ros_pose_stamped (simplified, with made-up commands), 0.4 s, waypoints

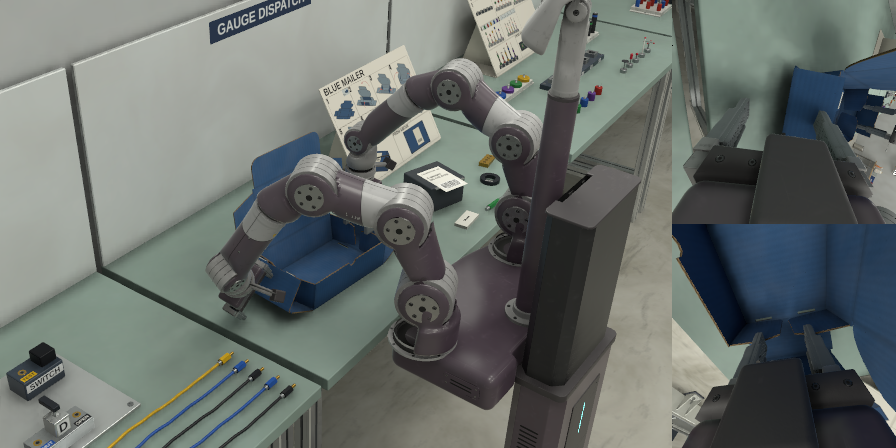R 442 -123 85, 0 0 -100, 100 -7 0, 55. L 471 215 56, 30 -62 -72, -5 -77 64, 94. Base. Camera -586 1309 1174, 52 -67 -53, -79 -62 2
right_pose: {position: {x: 0.4416, y: -0.1226, z: 0.0849}, orientation: {x: 0.730, y: 0.683, z: 0.000, w: 0.002}}
right_gripper: {position: 0.0548}
left_pose: {position: {x: 0.4715, y: 0.2149, z: 0.0560}, orientation: {x: 0.928, y: 0.029, z: 0.153, w: 0.338}}
left_gripper: {position: 0.0940}
base: {forward: 0.0000, left: 0.0000, turn_left: 0.000}

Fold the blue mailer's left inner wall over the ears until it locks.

right_pose: {position: {x: 0.4413, y: -0.1235, z: 0.0785}, orientation: {x: 0.729, y: 0.685, z: -0.002, w: -0.003}}
right_gripper: {position: 0.0556}
left_pose: {position: {x: 0.4666, y: 0.1586, z: 0.0573}, orientation: {x: 0.930, y: 0.025, z: 0.132, w: 0.343}}
base: {forward: 0.0001, left: 0.0000, turn_left: 0.000}
